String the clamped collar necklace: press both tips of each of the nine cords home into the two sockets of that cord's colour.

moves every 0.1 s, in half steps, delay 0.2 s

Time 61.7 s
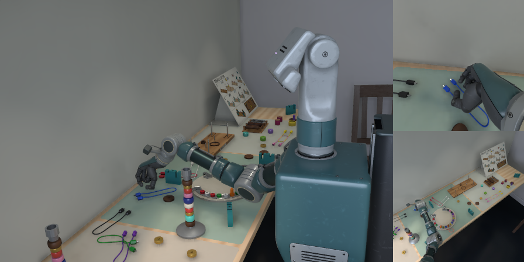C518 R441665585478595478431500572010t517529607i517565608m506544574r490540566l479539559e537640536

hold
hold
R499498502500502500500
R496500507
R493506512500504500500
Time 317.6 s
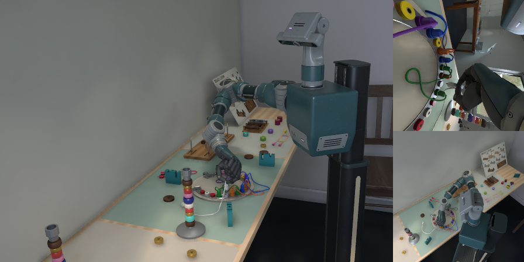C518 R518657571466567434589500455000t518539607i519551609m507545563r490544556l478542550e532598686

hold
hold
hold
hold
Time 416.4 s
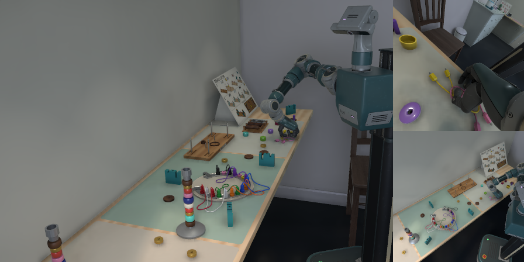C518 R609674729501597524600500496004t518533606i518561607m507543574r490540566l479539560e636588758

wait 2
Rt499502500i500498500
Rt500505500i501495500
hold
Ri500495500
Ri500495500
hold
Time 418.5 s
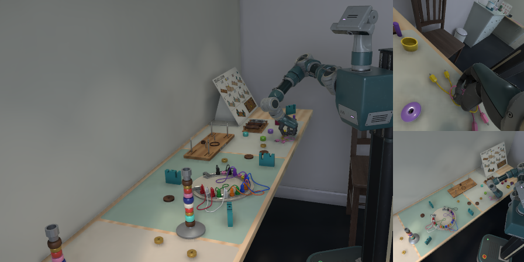C518 R609671729501597524600500497000t518540606i519550608m507544569r490540561l479540555e637587758

R501476498498468499500m500500497r500501497l500501498
R501480498498460499500m500500497l500501498
R501486498498452499500
R501490498498448499500m500501498r499501499l500501499
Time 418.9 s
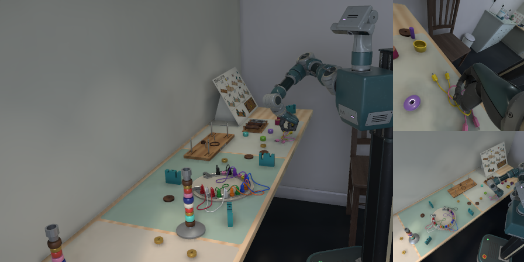C518 R608666729497597522599500515000t518539606i519550608m507544565r491541558l479540553e638586759

R501492498498446499500t501513492l500501499
R501492498498444499500r499501499
R501492498498446499500r500502499
R500494500500460500500
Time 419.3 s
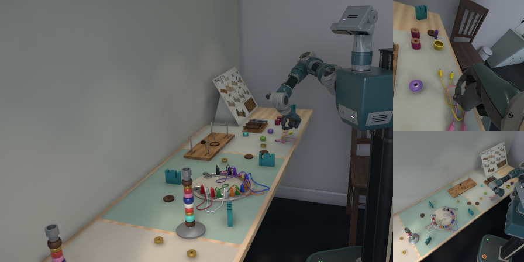C518 R608664729490598517586500551000t518539606i519550608m507545563r490542556l478542551e639584759

R500496500500482500500
hold
hold
R499500497501498498500
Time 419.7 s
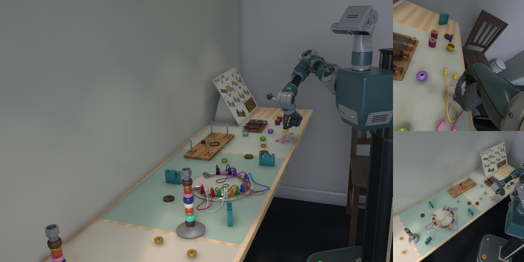C518 R608663729487598514572500569000t518539606i519550608m507545563r490543556l478542551e642582758

hold
hold
hold
R501496498499506502500
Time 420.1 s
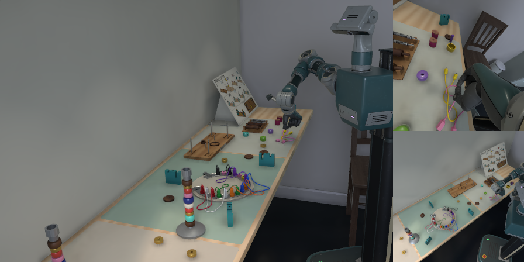C518 R608663729487598514572499570000t518539606i519550608m507545563r490543556l478542551e641582758

R499492497497512501500
R498486496497520498500
R496482495495528497500
R495478493495538497500
R494472494495544497500
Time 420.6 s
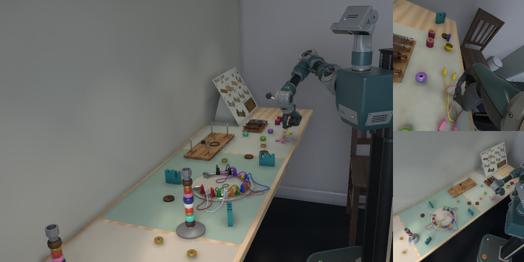C518 R607662728489598513577500564000t518539606i519550608m507545563r490543556l478542551e642582759

R495470493493548496500e509508500
R494470494492548498500
R494472494492548498500t501514492i503487490
R494470494492550498500
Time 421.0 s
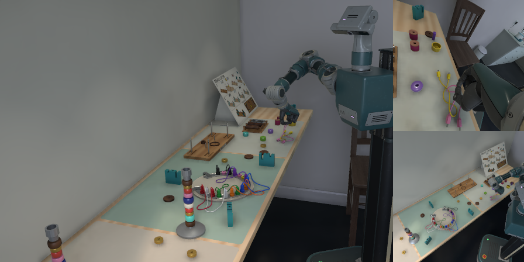C518 R606656727496599512594500534000t518539606i519550608m507545563r490543556l478542551e643583759

R495470493491550500500t501513492i503488491
R494470494493548501500
R494470494493548501500
R494470494492548502500
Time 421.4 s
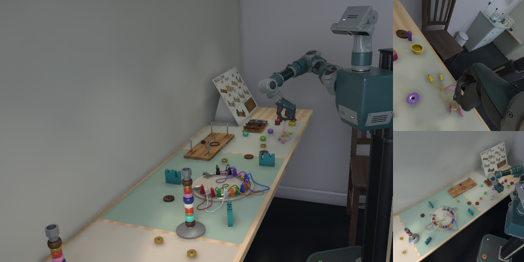C518 R605651726500600507600500504000t518539606i519550608m507545563r490543556l478542551e645582759

R496474495492544502500
R496478495495536502500
R498482496496528502500
R498486496496520502500
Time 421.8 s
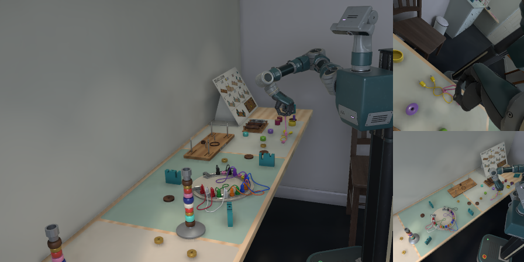C518 R604645725500600502595500470000t518539606i519550608m507545563r490543556l478542551e650580758

R499492497497512501500
hold
hold
hold
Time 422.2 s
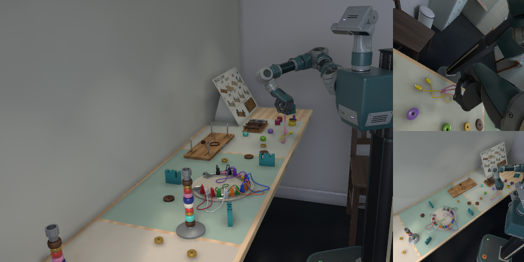C518 R603642725500600500590500456000t518539606i519550608m507545563r490543556l478542551e653579758

hold
hold
hold
hold
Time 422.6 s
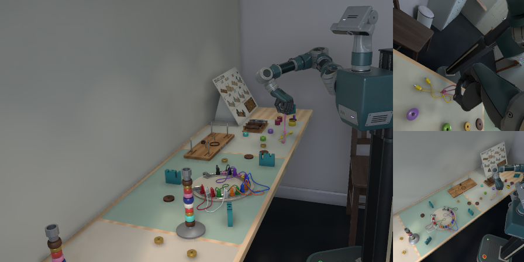C518 R603642725500600500589500455000t518539606i519550608m507545563r490543556l478542551e653579758

hold
hold
hold
hold
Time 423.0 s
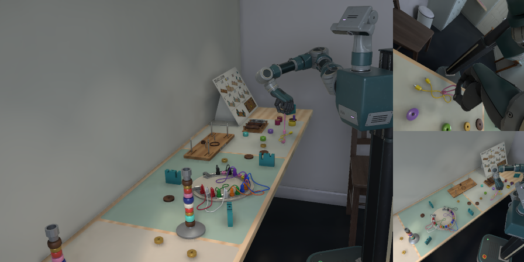C518 R603642725500600500590500455000t518539606i519550608m507545563r490543556l478542551e653579758

hold
R501494498500502500500
R500488496500506500500
R500480496499512502500
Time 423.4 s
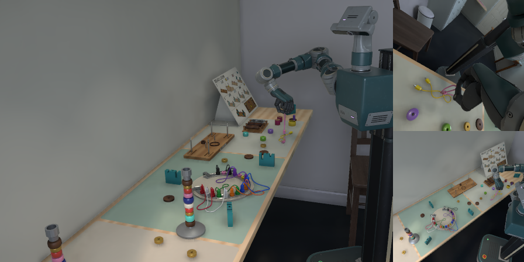C518 R603642725500600500590500455000t518539606i519550608m507545563r490543556l478542551e653579758

R500474496499516502500
R498464495497520501500e519500499
R497456494497526501500e517502498
R496446491496532502500
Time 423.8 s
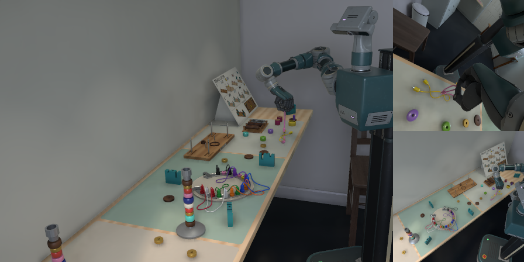C518 R603639724499600499586500449000t518539606i519550608m507545563r490543556l478542551e655578758

R496438491496536502500
R496432491498538503500
R497430489498540503500
R497432489496540502500
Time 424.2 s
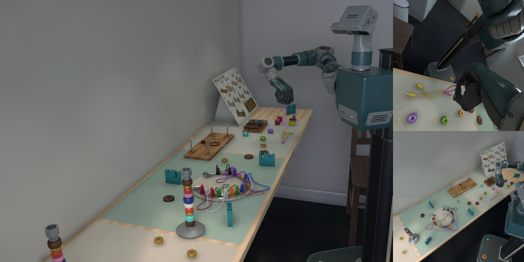C518 R602628723498600497573500432000t518539606i519550608m507545563r490543556l478542551e659578757

R496434491496538502500t502514492i503486490
R495442493498532503500t502517489i504484487
R498450492498528503500t502519487i504482485
R499460493498524503500t503521485i505480483
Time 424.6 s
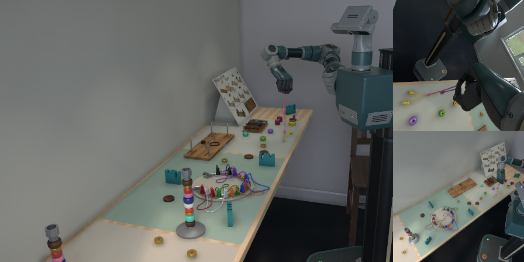C518 R601614721495600497551500414000t518539607i519550608m507545563r490543556l478542551e665576756

R498468495499518502500t503523483i505479481
R498478496499512502500t504525480i506477478
R498486496499508502500t504524482i506478480
Rt503520486i505481484m500501499r500500499l500501499
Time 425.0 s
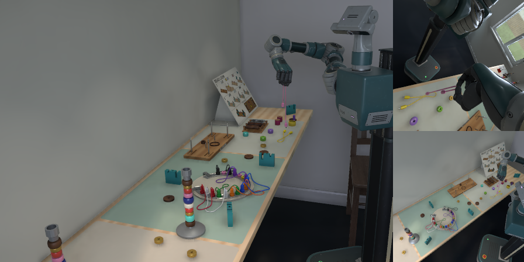C518 R600605720492600497535500406000t518540606i519550608m507545563r490543556l478542551e668574755

Rt502516490i504485488m500501498r500501498
Rt501513493i503488491r500501499
Rt501513492m499500500
Rm500500501r500500501
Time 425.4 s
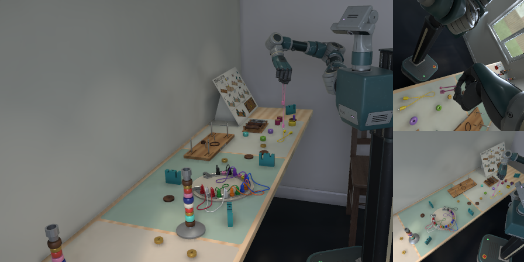C518 R600604720491600497532500405000t518540607i519550608m507546561r490544554l478543550e669574754

Rl500499501
hold
Rr499499500
Rl501500500
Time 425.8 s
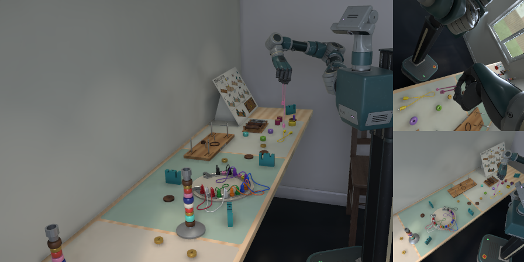C518 R600604720491600497532500405000t518540607i519550608m507546562r490544555l478542550e669574754

hold
hold
hold
hold
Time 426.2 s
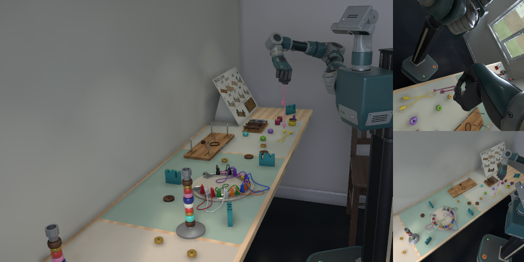C518 R600604720491600497532500405000t518540607i519550608m507546562r489543555l478542551e669574754

hold
hold
hold
hold
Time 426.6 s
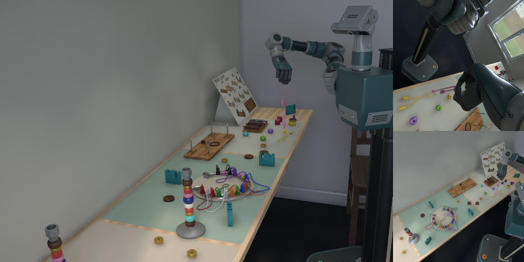C518 R600604720491600497532500405000t518540607i519550608m507546562r489543555l478542550e669574754

hold
hold
hold
hold
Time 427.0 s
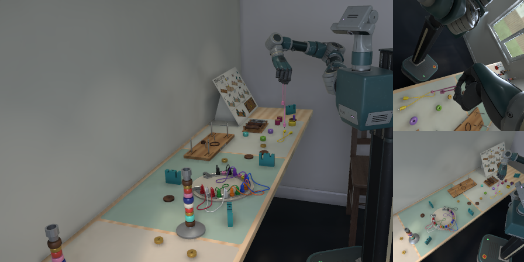C518 R600604720491600497532500405000t518540607i519550608m507546562r489543555l478542550e669574754

hold
hold
hold
hold
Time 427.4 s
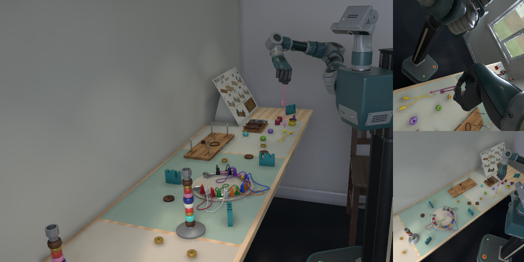C518 R600604720491600497532500405000t518540607i519550608m507546562r489543555l478542550e669574754

hold
hold
hold
hold
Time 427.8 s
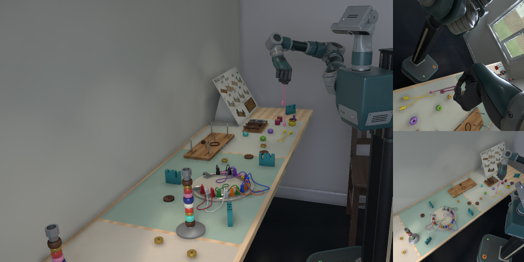C518 R600604720491600497532500405000t518540607i519550608m507546562r489543555l478542550e669574754

hold
R498498492501502498500
R494498485501504498500
R490500474502504497500
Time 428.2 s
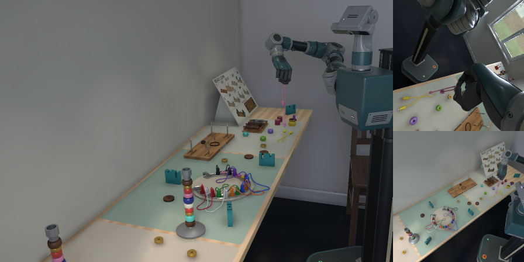C518 R600604720491600497532500405000t518540607i519550608m507546562r489543555l478542550e669574754

R484500463500506496500
R478502453501510494500
R474502444502512492500
R469502432503512490500
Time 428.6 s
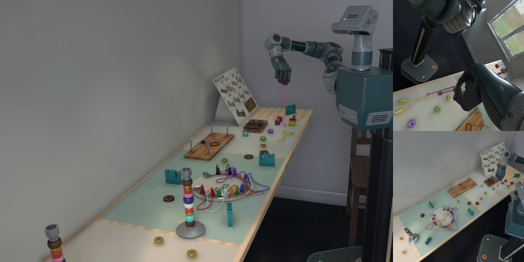C518 R598604716494600498529500404000t518540607i519550608m507546562r489543555l478542550e666574755

R465502420501514489500
R458504407500518488500
R454504398500522488500t502514491i503486489
R452504390500524488500t502517489i504484487m500500501
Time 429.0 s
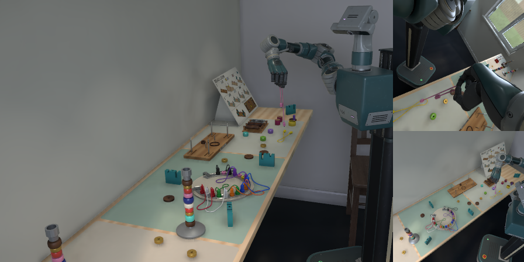C518 R592604703501600501520501402000t518540607i519550608m507546562r489543555l478542550e654575757

R453504384500526488500t503519487i505482485
R453504379497530489500t503521485i505480483e344602460
R454502378496532491500i505481483e360578444
R457502377497532494500i505480483e375548432
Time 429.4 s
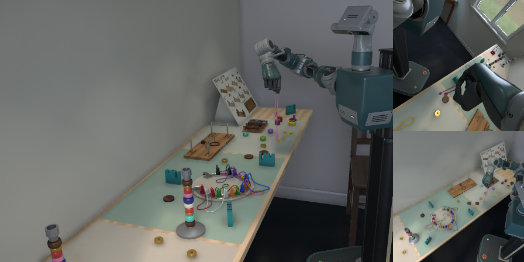C518 R583606681510600501504501400000t518540607i519550608m507546562r489543555l478542550e625591756

R461504377498532495500t504523482i506479480e391530429
R465504384499534497500t504525480i506477478
R468504390498532499500
R473504402500530500500
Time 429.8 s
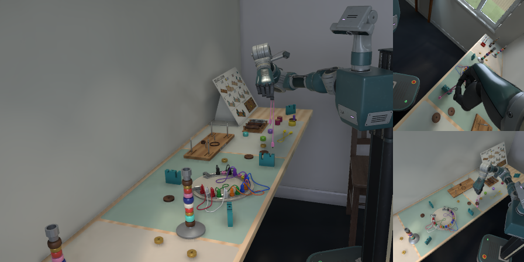C518 R573607656515599498482501402000t518540607i519550608m507546563r489543555l478542550e597604742

R476506413500528500500
R481506425499526502500
R484504436499522502500
R488502447501516503500
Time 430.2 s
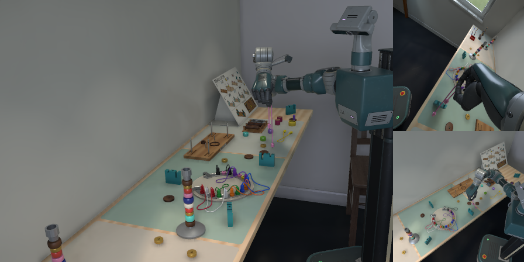C518 R567608635515599495461501408000t518540606i519550608m507546563r489543555l478542550e581604727

R490502457501512503500t504524482i506478480
R494502469499510502500t503520486i505481484m500500499r500501499
R497500480t502516490i504484488m500500498l500501499
R500498491500504500500t502513492i503487490
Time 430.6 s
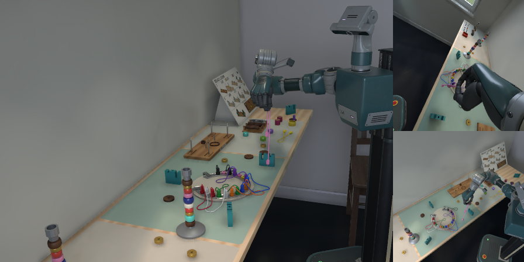C518 R564608623513599494450501413000t518540606i519550608m507546563r489543555l478542550e575603718

Rm499500500
Rl500499501
R504500498m500500501r500500501
hold
